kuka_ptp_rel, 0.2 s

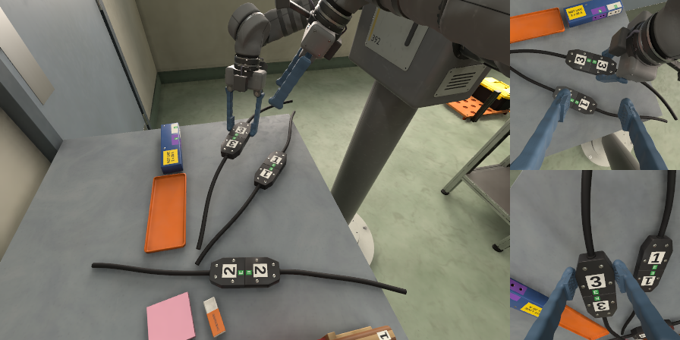R joints 62 24 -64 109 -157 120 159, 495 -14 83, 15 20 -97, -82 57 -1, 53. L joints 107 40 -90 137 -125 93 42, 415 61 228, 38 -22 -90, -50 -87 0, 73. Camera 612 532 507, -19 -65 -74, -96 27 1

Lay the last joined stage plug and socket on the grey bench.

R: PTP_REL {A1 -2.98, A2 0.14, A3 -0.59, A4 -0.84, A5 -1.38, A6 -2.83, A7 0.40}
R: GRIP(43.7)
